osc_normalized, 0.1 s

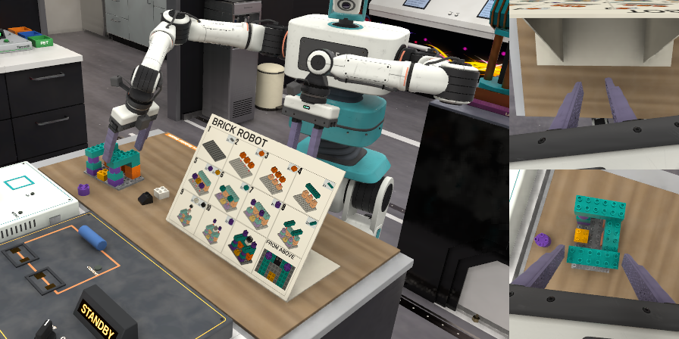R 522 -444 107, -5 -40 -92, -99 12 0, 105. L 452 70 187, 21 -2 -98, -9 -100 0, 41. Base. Camera 1528 542 748, -79 -43 -44, -51 86 6

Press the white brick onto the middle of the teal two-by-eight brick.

[0.001, 0.110, 0.003, 0.089, -0.017, -0.046, -0.63, 0.000, 0.000, 0.000, 0.000, 0.000, 0.000, 0.37, 0.000, 0.000, 0.000]
